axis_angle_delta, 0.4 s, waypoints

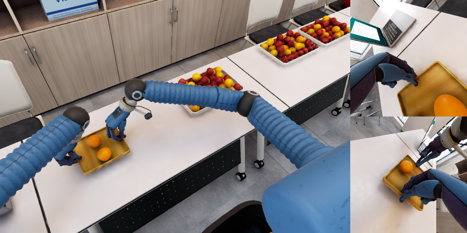R 726 128 809, -1 0 -100, 0 100 0, 2, tips 14 31 144, 23 48 142, 6 48 142, -9 36 57. L 725 326 807, 0 -18 -98, 0 -98 18, 1, tips 14 -30 144, 23 -46 142, 6 -46 142, -9 -35 59. Camera 127 282 1659, 52 -37 -77, -55 -84 4

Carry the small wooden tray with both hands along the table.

right position: -0.1 6.8 -1.5; rotation: 0.26 -0.96 -0.13 0.2; gripper: 0.0; thumb: 0.2 2.3 -0.2; index: -0.3 -1.1 -0.5; middle: -0.1 -1.0 -0.5; ring: 0.0 0.0 0.0
left position: 0.0 6.7 -1.4; rotation: 0.97 -0.16 0.19 0.1; gripper: 0.0; thumb: 0.2 -2.1 -0.3; index: -0.3 1.2 -0.6; middle: -0.1 1.0 -0.6; ring: 0.0 0.0 0.0
